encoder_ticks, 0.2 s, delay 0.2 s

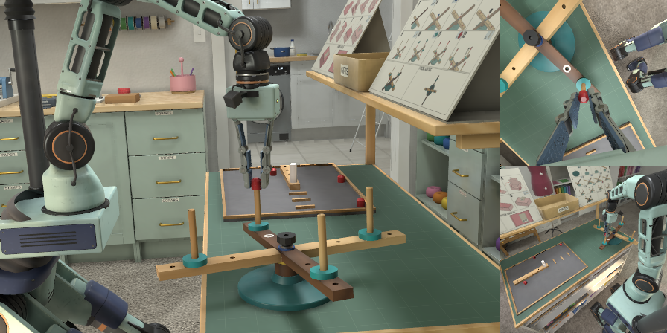R joints -13 15 -43 105 12 65 -107, 429 -174 917, 0 0 -100, -96 29 0, 20. Torso joints 200. Base. Camera 336 -1324 1204, 7 97 -22, 100 -8 -4
1895,2222,1553,3238,2181,2783,830,20,200,0,0,2048

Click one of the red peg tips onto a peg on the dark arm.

1897,2222,1554,3233,2178,2792,831,9,199,0,0,2048
